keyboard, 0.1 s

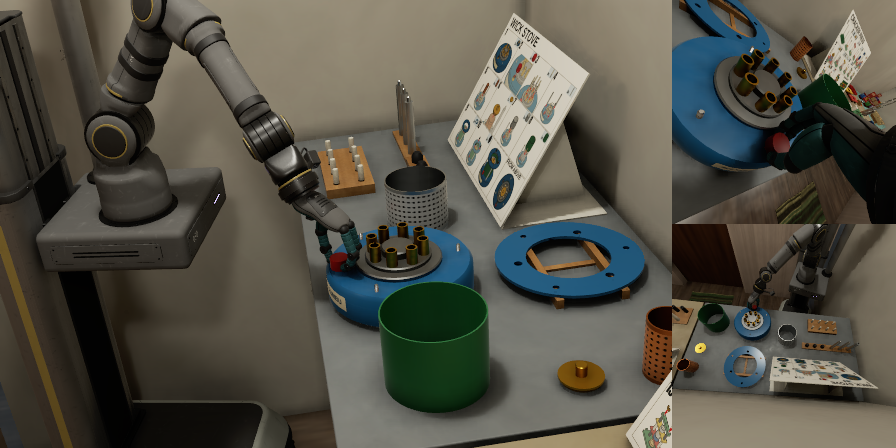R -65 661 1146, 0 100 1, 74 1 -67, 22, tips 13 23 104, 21 57 105, 5 57 105. Base. Camera 734, -5 46 89, 99 10 0

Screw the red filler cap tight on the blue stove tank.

> r1 e11 x15 index 0 -1 -1
